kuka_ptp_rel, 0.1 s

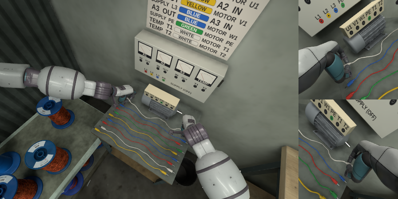R joints 71 50 -65 108 40 -67 42, 721 -198 87, -2 -9 -100, 97 24 -4, 0, tips 24 44 132, 28 70 134, 9 56 79. L joints 97 54 -104 106 35 -39 66, 733 190 64, 9 -8 -99, -96 27 -11, 0, tips 24 -45 133, 27 -71 135, 9 -55 79. Torso joints 504. Base. Camera 336 -116 879, 49 20 -85, 49 -87 8

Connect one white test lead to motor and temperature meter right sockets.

R: PTP_REL {A1 1.76, A2 0.52, A3 -0.50, A4 1.27, A5 2.89, A6 -0.87, A7 -3.76}
R: GRIP(0.4)
L: PTP_REL {A1 0.72, A2 0.49, A3 -0.49, A4 1.24, A5 -0.04, A6 2.64, A7 -1.96}
